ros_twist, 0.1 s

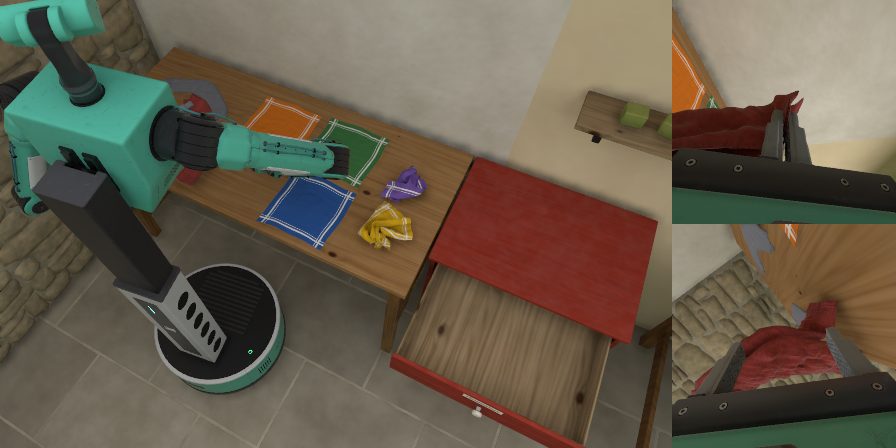R 468 -65 953, 35 88 -32, -48 -12 -87, 90. L 460 105 1138, 86 -50 3, -16 -23 96, 4. Base. Camera -537 -849 2385, 48 20 -85, 34 -94 -4

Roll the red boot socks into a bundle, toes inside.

right_twist: {linear: {x: 0.000, y: 0.000, z: 0.000}, angular: {x: 0.00, y: 0.00, z: 0.00}}
right_gripper: {position: 0.090}
left_twist: {linear: {x: 0.000, y: 0.000, z: -0.001}, angular: {x: 1.79, y: -1.11, z: 0.10}}
left_gripper: {position: 0.000}
cmd_vel: {linear: {x: 0.000, y: 0.000}, angular: {z: 0.00}}
